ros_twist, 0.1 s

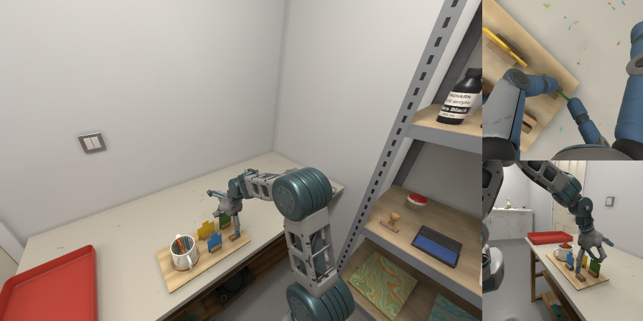R 566 -196 108, 49 0 -87, 1 -100 0, 25, tips 0 -21 156, 110 0 149, 0 23 157, -111 0 148. Base. Camera 14 110 724, 71 -52 -48, -59 -81 0

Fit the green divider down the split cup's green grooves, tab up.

twist: {linear: {x: 0.000, y: -0.001, z: 0.011}, angular: {x: 0.00, y: 0.00, z: 0.00}}
gripper: {position: 0.010}
thumb: {thumb_x: 0.000, thumb_y: 0.000, thumb_z: 0.000}
index: {index_x: -0.021, index_y: 0.000, index_z: 0.010}
middle: {middle_x: 0.000, middle_y: 0.000, middle_z: 0.000}
ring: {ring_x: 0.015, ring_y: 0.000, ring_z: 0.011}
cmd_vel: {linear: {x: 0.000, y: 0.000}, angular: {z: 0.00}}
